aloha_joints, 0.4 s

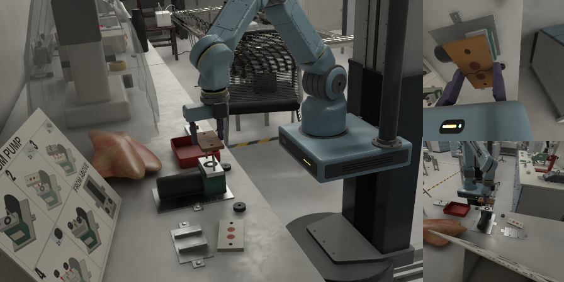R joints -21 33 20 88 -32 73 -66, 510 310 146, -1 0 -100, -100 0 1, 53. Torso joints 398. Camera 754 1292 570, -21 -89 -40, -96 26 -8
[-0.373, 0.576, 0.352, 1.532, -0.562, 1.267, -1.148, 0.74, 0.398]

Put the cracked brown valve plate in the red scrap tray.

[-0.221, 0.481, 0.356, 1.693, -0.511, 1.184, -1.253, 0.61, 0.398]
